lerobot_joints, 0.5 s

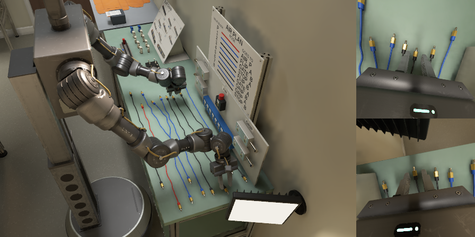R joints 30 13 -23 60 60 -87 40, 562 -430 46, 2 -41 -91, -100 -6 0, 31. L joints 28 9 -45 74 27 -107 102, 526 229 48, -2 40 -91, 100 5 0, 30. Torso joints 940. Base. Camera 146 -1047 1177, 22 67 -71, 95 -31 0
{"right_j1.pos": 29.6, "right_j2.pos": 12.6, "right_j3.pos": -22.7, "right_j4.pos": 59.9, "right_j5.pos": 60.0, "right_j6.pos": -87.5, "right_j7.pos": 40.3, "right_grip.pos": 28, "left_j1.pos": 28.5, "left_j2.pos": 9.3, "left_j3.pos": -45.3, "left_j4.pos": 74.2, "left_j5.pos": 26.9, "left_j6.pos": -107.2, "left_j7.pos": 101.8, "left_grip.pos": 27, "t1.pos": 940.1, "forward.pos": 0.0, "left.pos": 0.0, "turn_left.pos": 0.0}

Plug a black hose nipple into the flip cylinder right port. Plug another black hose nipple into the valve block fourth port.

{"right_j1.pos": 30.1, "right_j2.pos": 10.2, "right_j3.pos": -18.5, "right_j4.pos": 55.8, "right_j5.pos": 56.4, "right_j6.pos": -82.7, "right_j7.pos": 41.8, "right_grip.pos": 22, "left_j1.pos": 28.3, "left_j2.pos": 7.9, "left_j3.pos": -44.2, "left_j4.pos": 70.3, "left_j5.pos": 26.9, "left_j6.pos": -104.0, "left_j7.pos": 101.5, "left_grip.pos": 22, "t1.pos": 940.1, "forward.pos": 0.1, "left.pos": 0.0, "turn_left.pos": 0.0}
